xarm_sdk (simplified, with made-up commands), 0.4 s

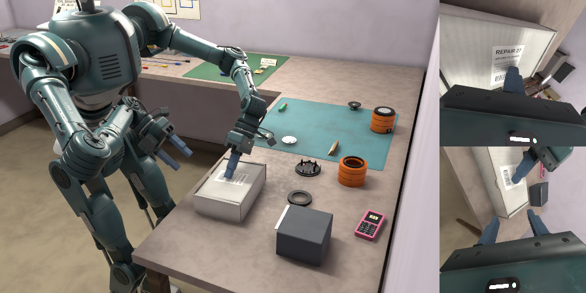R 349 -79 142, 77 5 -63, 63 4 77, 60. L 461 -10 79, -13 -58 -80, 4 -81 58, 0. Base. Camera 924 -888 738, -42 76 -49, 89 46 -5
right.set_servo_cartesian([348.7, -79.4, 141.7, 129.2, 0.1, 94.0])
right.set_gripper_position(462)
left.set_servo_cartesian([461.5, -10.3, 79.5, 144.2, 7.6, -2.3])
left.set_gripper_position(0)
base.move(0.0, 0.0, 0.0)

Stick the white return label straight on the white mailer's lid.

right.set_servo_cartesian([349.3, -79.2, 141.5, 129.2, 0.1, 93.9])
left.set_servo_cartesian([434.4, -11.5, 82.7, 144.4, 7.9, -2.3])
left.set_gripper_position(3)
base.move(-0.1, 0.0, 0.0)
